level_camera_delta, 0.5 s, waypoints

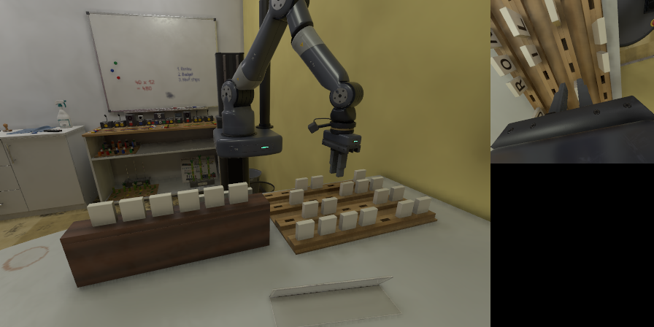R 275 249 630, -1 100 0, -27 -1 96, 21. Base. Camera 359, -1 32 95, 100 3 0

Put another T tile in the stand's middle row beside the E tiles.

R544522517500500499500 B500500500
